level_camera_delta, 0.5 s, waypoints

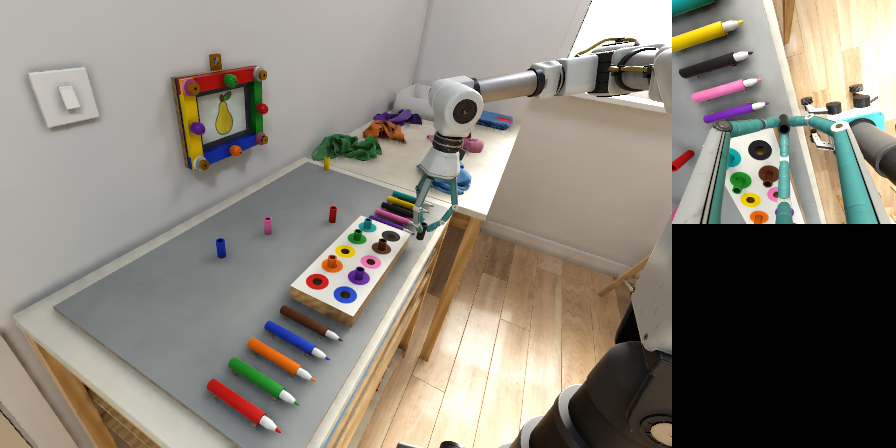R 257 458 704, 0 100 0, 26 0 -96, 13, tips 0 -13 198, 11 6 199, -11 7 198. Base. Camera 529, 5 56 83, 100 -9 0

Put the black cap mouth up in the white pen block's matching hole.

R426468490500500500487t500512496i484491493m515491494
